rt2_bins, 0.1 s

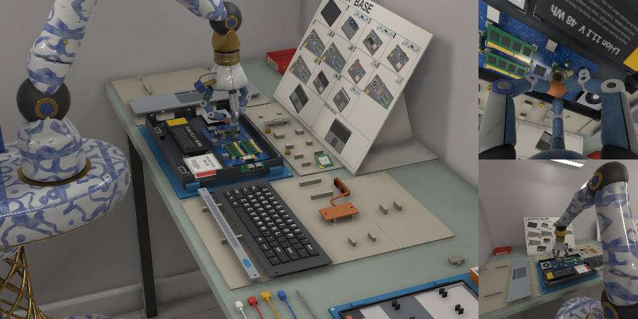R 478 11 40, 0 0 -100, 6 100 0, 27, tips 0 -22 132, 18 10 132, -19 10 132. Base. Camera -65 -1623 832, 29 84 -46, 94 -34 -3

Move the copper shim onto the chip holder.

0 137 125 128 128 128 115 234 128 128 128 128 128 128 128 128 128 128 128 128
